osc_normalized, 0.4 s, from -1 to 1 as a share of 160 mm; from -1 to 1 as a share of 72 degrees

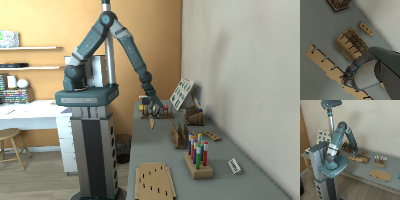R 40 439 157, 10 -33 -94, -15 93 -34, 0, tips 15 40 124, 21 55 126, 4 55 125. Base. Camera 1072 530 534, -96 -10 -26, -10 100 -2

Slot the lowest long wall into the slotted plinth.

[0.000, 0.000, 0.000, 0.000, 0.000, 0.000, 1.00, 0.000, 0.000, 0.000, 0.000, 0.000, 0.000, 0.000, 0.000, 0.000, 0.347, -0.001, -0.001]
